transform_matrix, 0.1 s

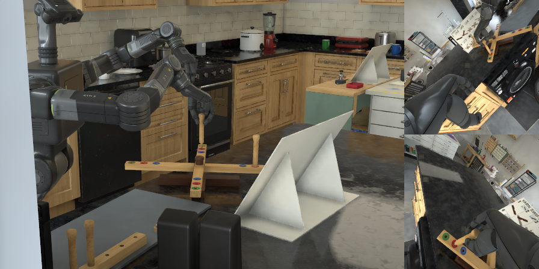R 511 66 169, 6 1 -100, 99 16 6, 8, tips 15 35 124, 24 56 125, 6 59 125, -10 43 56, -22 42 51. L 407 403 250, 0 -1 -100, -71 71 -1, 49, tips 15 -15 124, 24 -79 125, 7 -79 126, -10 -40 66, -21 -39 59. Camera 685 -1854 625, -9 96 -25, 100 9 1
right matrix: -0.158 0.986 0.060 0.511 0.987 0.158 0.014 0.066 0.004 0.062 -0.998 0.169; gripper: 0.008; thumb: 0.015 0.035 0.124; index: 0.024 0.056 0.125; middle: 0.006 0.059 0.125; ring: -0.010 0.043 0.056; little: -0.022 0.042 0.051
left matrix: -0.706 -0.708 0.002 0.407 -0.708 0.706 -0.007 0.403 0.004 -0.006 -1.000 0.250; gripper: 0.049; thumb: 0.015 -0.015 0.124; index: 0.024 -0.079 0.125; middle: 0.007 -0.079 0.126; ring: -0.010 -0.040 0.066; little: -0.021 -0.039 0.059

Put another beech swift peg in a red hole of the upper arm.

right matrix: -0.158 0.985 0.061 0.511 0.987 0.158 0.015 0.066 0.005 0.063 -0.998 0.166; gripper: 0.000; thumb: 0.014 0.042 0.121; index: 0.023 0.055 0.124; middle: 0.005 0.052 0.122; ring: -0.010 0.043 0.055; little: -0.021 0.042 0.051
left gripper: 0.050; thumb: 0.015 -0.014 0.124
